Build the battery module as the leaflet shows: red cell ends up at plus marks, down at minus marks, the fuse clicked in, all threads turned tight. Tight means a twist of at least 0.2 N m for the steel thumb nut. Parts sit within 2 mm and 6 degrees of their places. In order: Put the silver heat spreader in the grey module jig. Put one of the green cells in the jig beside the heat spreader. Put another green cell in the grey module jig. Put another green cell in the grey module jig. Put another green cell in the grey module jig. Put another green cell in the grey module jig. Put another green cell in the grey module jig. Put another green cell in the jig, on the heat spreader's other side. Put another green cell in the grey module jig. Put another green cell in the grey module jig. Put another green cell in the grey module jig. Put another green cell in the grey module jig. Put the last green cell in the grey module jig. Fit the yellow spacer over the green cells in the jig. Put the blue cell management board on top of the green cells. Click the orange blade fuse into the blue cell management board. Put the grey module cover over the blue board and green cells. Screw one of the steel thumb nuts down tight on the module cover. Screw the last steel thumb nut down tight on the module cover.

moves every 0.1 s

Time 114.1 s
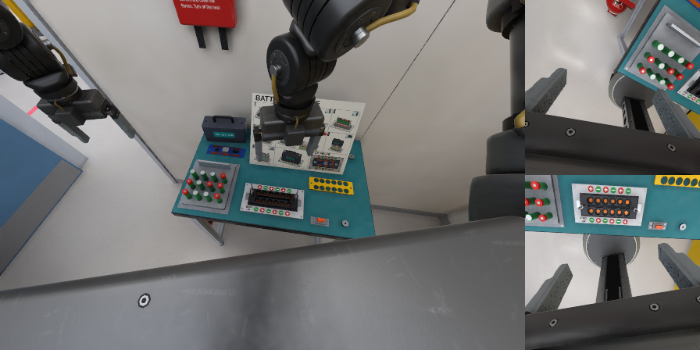C560 R513591317500600500599500514110e571504331 L395599337500600500599500514110e368512284 E492559

hold
E504490
E513469
E522447
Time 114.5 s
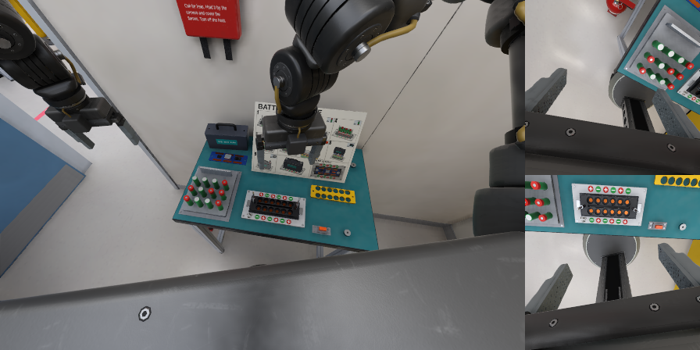C556 R515592316500600500599500511110e573505328 L397600338500600500599500511110e369513287 E494556

E525440
E519454
hold
hold
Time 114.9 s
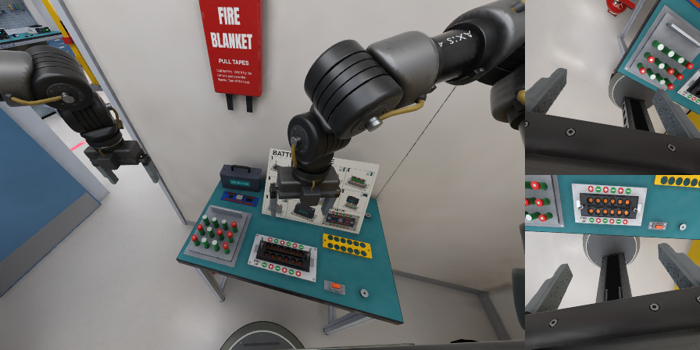C545 R522596312500600500600500504110e581509319 L406603344500600500600500504110e374517294 E498545

hold
hold
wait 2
R508499500500507500500e508493495 L501501499500503500460
R519497500500515500500e518488489 L503503498500506500460
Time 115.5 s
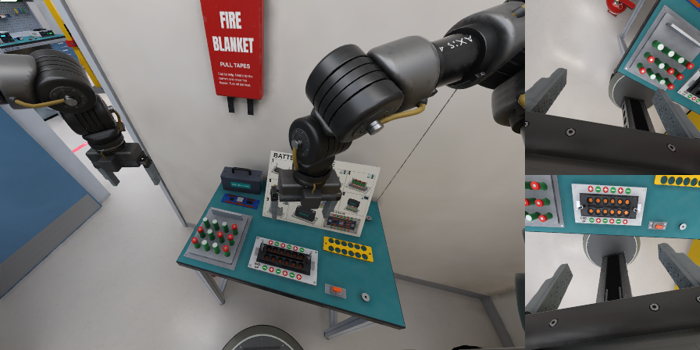C545 R523596312500600500600500501110e582508319 L406603344500600500600500502110e374517294 E498545

R536494501500529500500e536489484 L506506497500512500460
R549492501500540500500e551495480 L508508496500517500460
R559491501500547500500e560498475 L510509495500520500460
R562491501500549500500e559492465 L510510495500520500460
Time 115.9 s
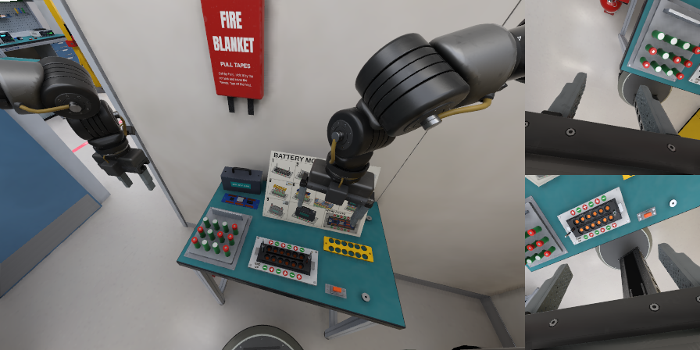C545 R540593312500600500588500453110e600505311 L409606343500600500598500482057e375518295 E498545

R561490501500550500500e556493461 L510510495500520500471
R560490501500551500500e553494456 L508511495500521500500
R559490501500551499500e549498456 L508510494500521500500
R559490501500550499500e544502456 L509510494500521500500
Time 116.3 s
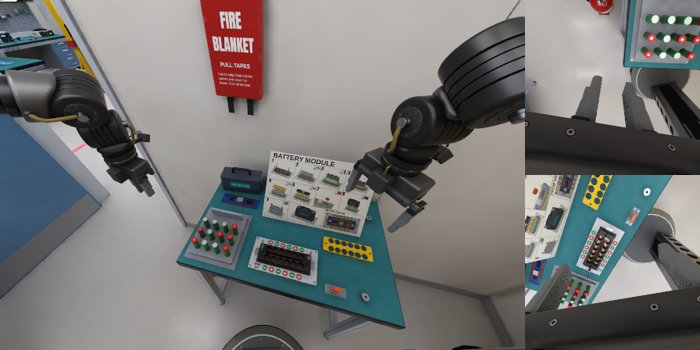C545 R564589313500600500537500407110e622503294 L412611341500600500589500454028e376519297 E498545

R557491502499548500500e537502457 L509510495500521500500
R553493502500545500500e532505462 L509511496500521500500
R537500501500531499500 L509511496500521500500e499511505
R519506501500515499500 L508511495500520500500e498514505
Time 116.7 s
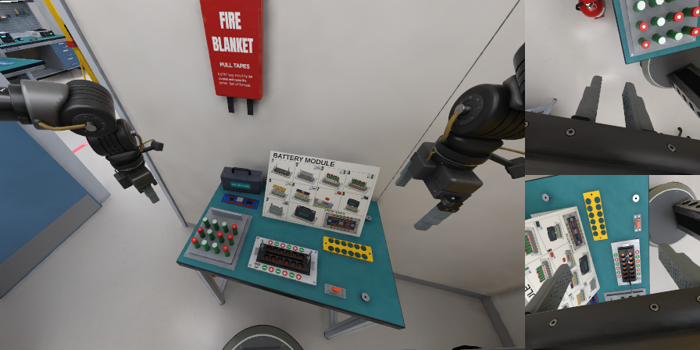C545 R584587314499600500479500402110e635506280 L416615339500600500572500431028e376521299 E498545

R506507501 L507511495500520500500e499510504
L507511496500521500500
R500500500 L508510496500521500500
L509510494500521500500
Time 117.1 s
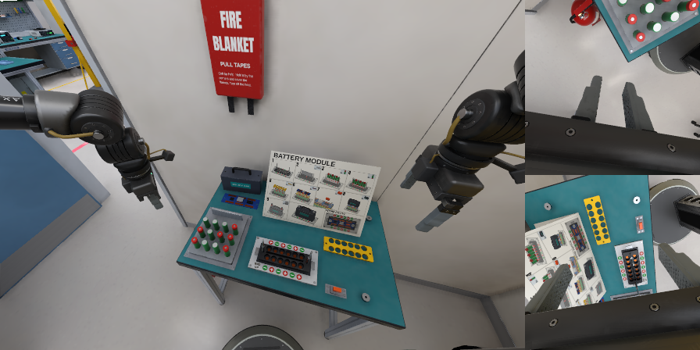C545 R586589313500600500476500403110e637508279 L419619337500600500549500413028e377524301 E498545

L510510495500520500500
R500500500 L509512495500521499500
L508513496500521499500
L506516496500520500500
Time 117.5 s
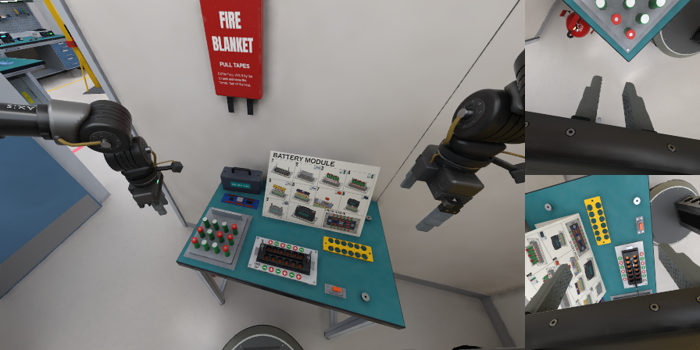C545 R586589314500600500476500403110e636507279 L423624335500600500522500403028e378526303 E498545

L506523496500516500500e503518509
L506533496500511500500e501528510
L504542498e502533511
L501550499500502500500e504535511
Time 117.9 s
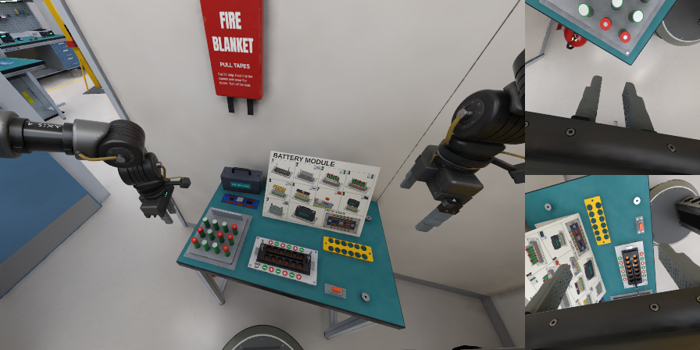C545 R586589314500600500476500403110e636508280 L425636334500600500506500400028e379536307 E498545

L500552500e503542509
L500551500e501546506
L500539500e499533503
L499527500
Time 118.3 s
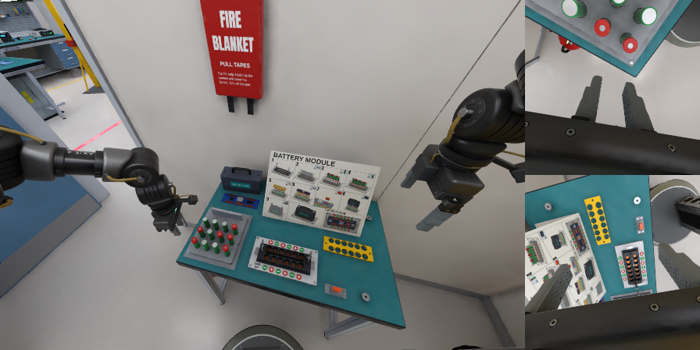C545 R586588314500600500476500403110e636507279 L425655334500600499505499400028e381552310 E498545

L500513500
hold
hold
hold
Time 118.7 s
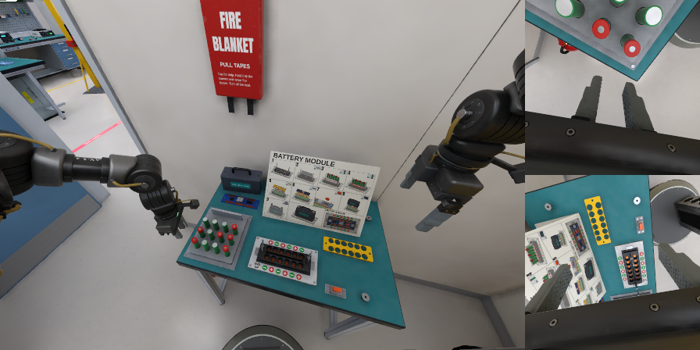C545 R586589314500600500476500403110e636508279 L425659334500600500505500400028e381554311 E498545

hold
B501500504
B505500514
B511500530
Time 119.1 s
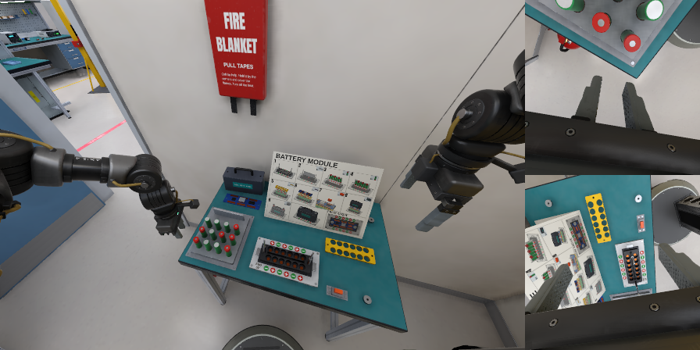C545 R586589314499600500476500403110e636508278 L425659334500600500505500400028e382554312 E498545

L498501501 B516501546
R497501504 B520501559
R496500504 L496502501 B523501567
B525502571
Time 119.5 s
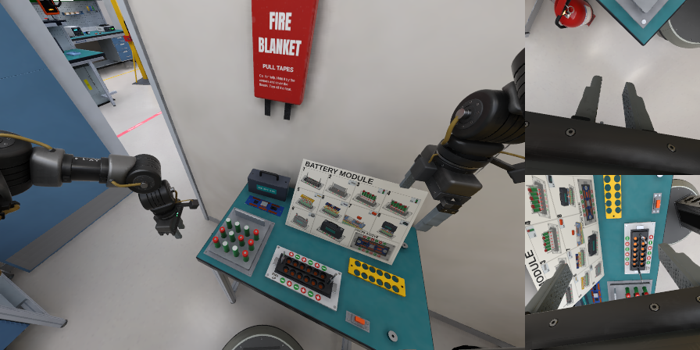C545 R586589314500600500476500403110e638507274 L425659333500600500505500400028e383554312 E498545

B526502573
B525502570
B522501561
B517501550
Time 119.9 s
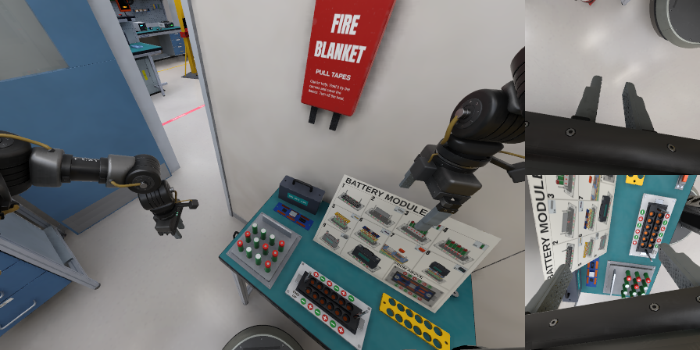C545 R586589314500600500476500403110e637507276 L425659333500600500505500400028e383554311 E498545

B513501538
R502499497 L502499498 B508500522
R502499496 B503500506
R503500497 L503499499 B499500491
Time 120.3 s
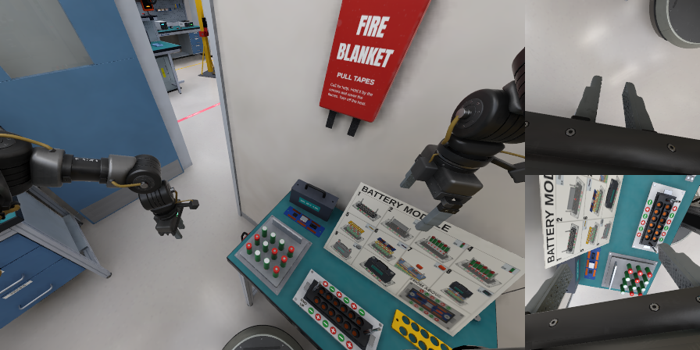C545 R586589314500600500476500403110e636507280 L425659333500600500505500400028e381554310 E498545

B498500478
L502499500 B498500465
R501500499 L501499501 B497500453
B496500444
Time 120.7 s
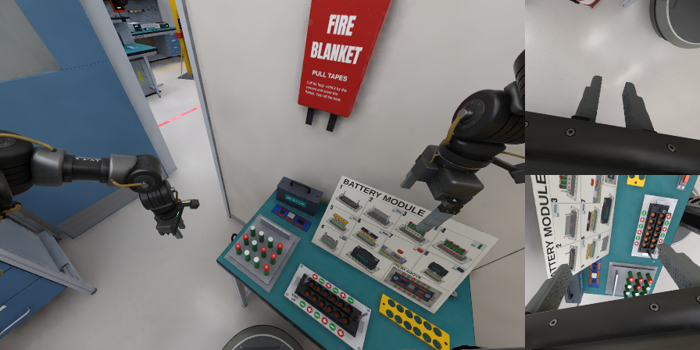C545 R586589313500600500476500403110e635508282 L425659334500600500505500400028e379554308 E498545

R501500499 L501499500 B495501435
B495501429
B494501423
R501500499 L501500500 B494501421
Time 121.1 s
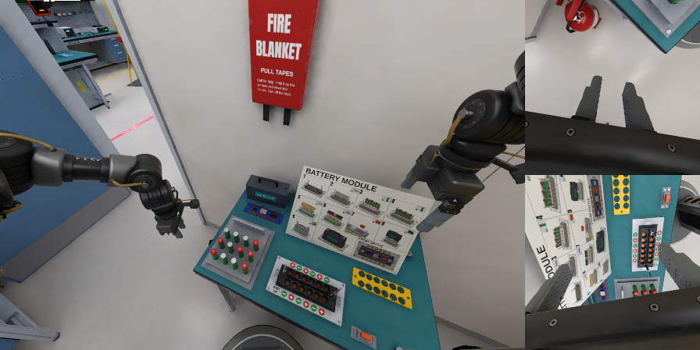C545 R586589314500600500476500403110e634508284 L425659334500600500505500400028e378554307 E498545

B494501419
B495501420
B495501423
B495501428
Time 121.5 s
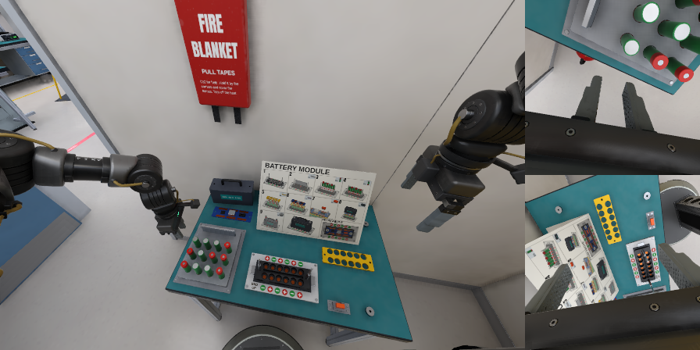C545 R586589313499600500476500403110e635508283 L425659334500600500505500400028e379554308 E498545

B496501434
B496501443
B497501452
L499500500 B498501464
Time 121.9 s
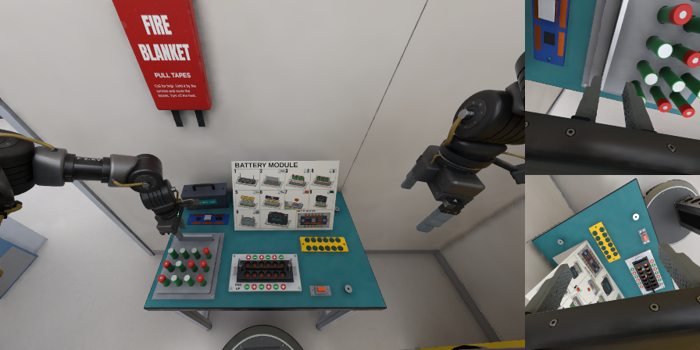C545 R586589314499600500476500403110e635508281 L425659334500600500505500400028e380554310 E498545

L498500499 B499501475
R498500501 B499500487
R498500501 L498500499
R498499501
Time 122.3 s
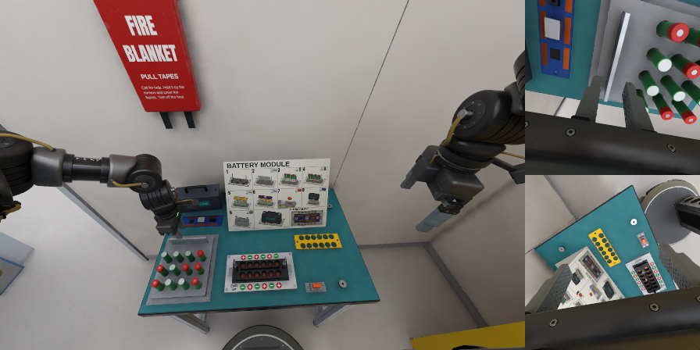C545 R586589314500600500476500403110e636508279 L425659334500600500505500400028e381554311 E498545

L499500500
hold
hold
L501506500
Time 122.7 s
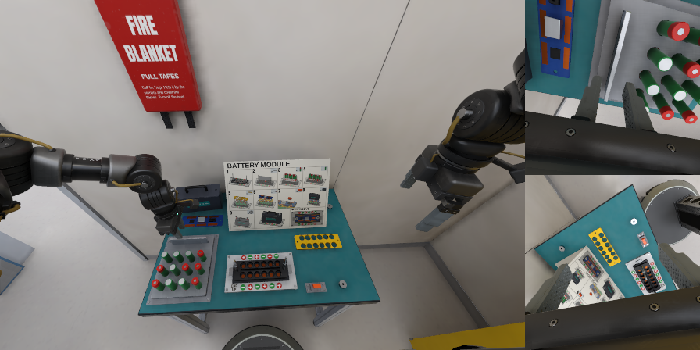C545 R586589314500600500476500403110e636508279 L425659334500600500505500400028e381554310 E498545

L500512499
L500521499
L500525499
L500525499
